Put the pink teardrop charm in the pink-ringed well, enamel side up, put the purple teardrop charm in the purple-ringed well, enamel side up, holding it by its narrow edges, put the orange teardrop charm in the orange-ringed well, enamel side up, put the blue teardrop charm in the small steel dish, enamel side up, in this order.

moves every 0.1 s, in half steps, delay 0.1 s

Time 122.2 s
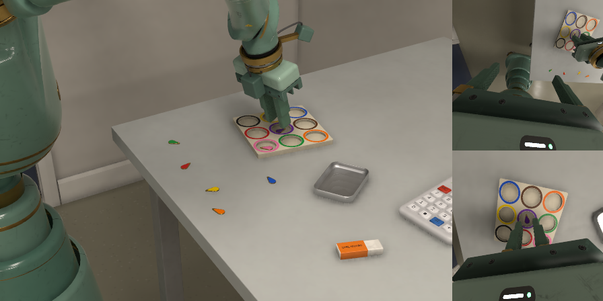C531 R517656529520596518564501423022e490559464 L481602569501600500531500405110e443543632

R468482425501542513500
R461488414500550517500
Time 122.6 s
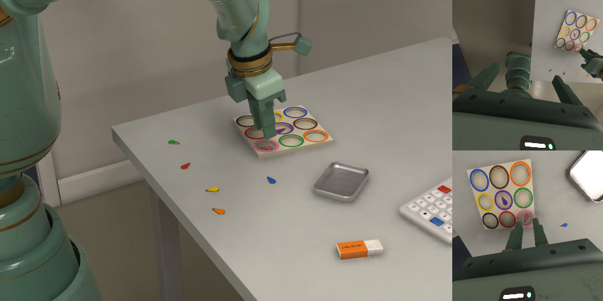C531 R509653511515598513532508405022e483556449 L481602569501600500531500405110e443543632

R459500409497564519500e459502437
R460502411496564517500
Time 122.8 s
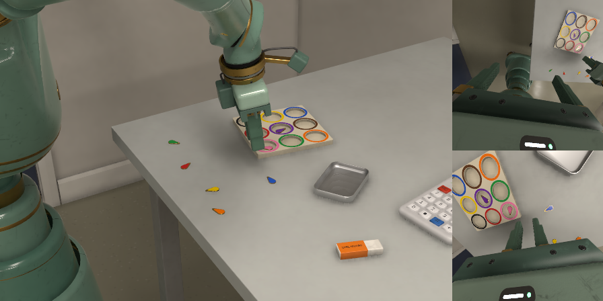C531 R505653502511599510508509401022e478556442 L481602569501600500531500405110e443543632

R458506411495562515500
R460510411494558513500
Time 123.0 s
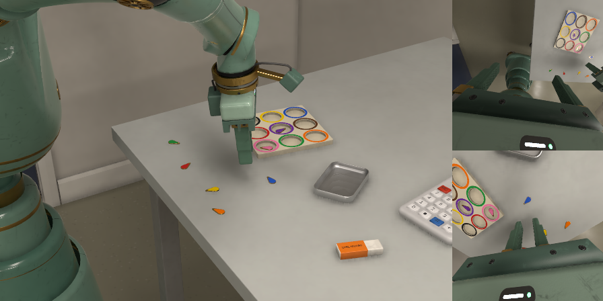C531 R499654490506600506478507403022e473556435 L481602569501600500531500405110e443543632

R465512417493552509500
R467514427493546509500
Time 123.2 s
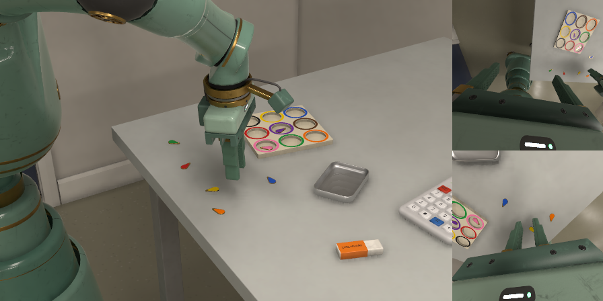C531 R496655483504600504464505407022e467558428 L481602569501600500531500405110e443543632

R475514448494534507500e465522467
R484514465495524504500e479518480
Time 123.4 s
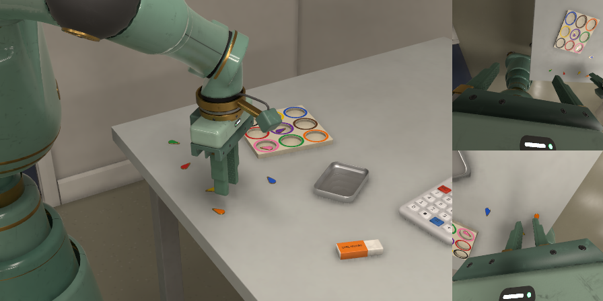C531 R494656477502600502451503413022e462561424 L480602569501600500531500405110e443543632

R491508482e493508494
R498500494498504501500
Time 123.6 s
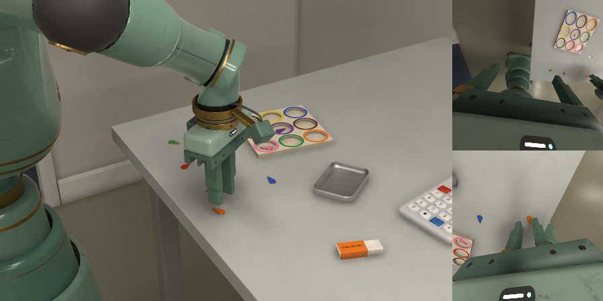C531 R493658475501600501447501415022e461562423 L481602569501600500531500405110e443543632

R497500499
hold
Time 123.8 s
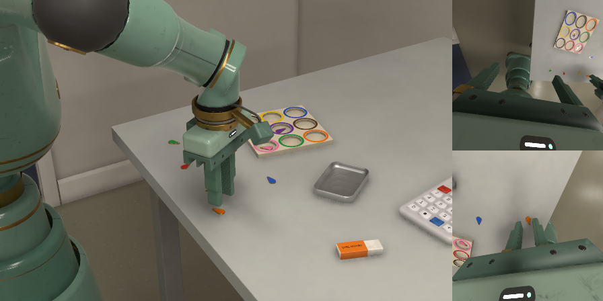C531 R492658475501600500446501416022e461562423 L481602569501600500531500405110e443543632

hold
hold
R498514501498498501500
